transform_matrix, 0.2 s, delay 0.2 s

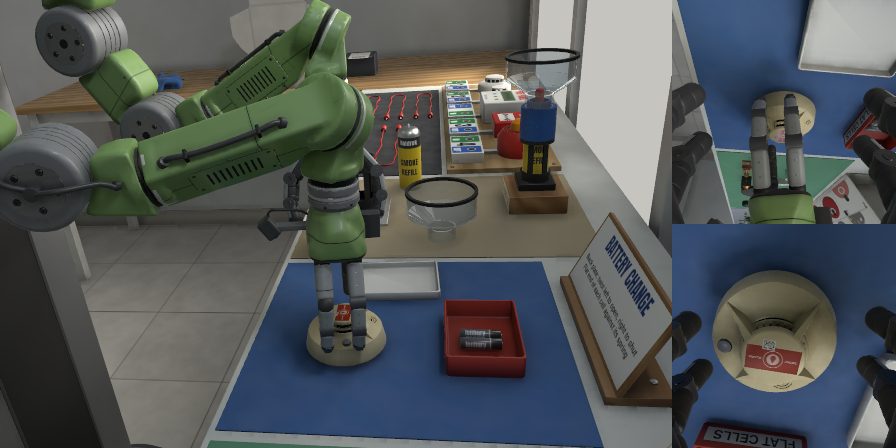R 491 29 46, -4 -3 -100, -43 90 -1, 105, tips 19 -61 147, 18 60 147, -18 60 147, -18 -60 147. L 447 158 125, 16 -39 -91, 94 35 1, 101, tips 18 59 147, 18 -58 147, -18 -59 147, -18 59 147. Base. Camera 747 -548 465, -36 83 -43, 93 36 -9
right matrix: -0.902 -0.430 -0.039 0.491 -0.430 0.903 -0.026 0.029 0.046 -0.007 -0.999 0.046; gripper: 0.105; thumb: 0.019 -0.061 0.147; index: 0.018 0.060 0.147; middle: -0.018 0.060 0.147; ring: -0.018 -0.060 0.147
left matrix: -0.311 0.937 0.159 0.447 0.851 0.349 -0.393 0.158 -0.424 0.013 -0.906 0.125; gripper: 0.101; thumb: 0.018 0.059 0.147; index: 0.018 -0.058 0.147; middle: -0.018 -0.059 0.147; ring: -0.018 0.059 0.147
base: 0.000 0.000 0.000

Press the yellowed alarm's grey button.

right matrix: -0.895 -0.429 -0.123 0.472 -0.425 0.903 -0.058 0.039 0.136 0.001 -0.991 0.053; thumb: 0.018 -0.060 0.147
left matrix: -0.311 0.937 0.159 0.447 0.851 0.349 -0.393 0.158 -0.423 0.013 -0.906 0.124; thumb: 0.018 0.058 0.147; middle: -0.018 -0.058 0.147; ring: -0.018 0.058 0.147
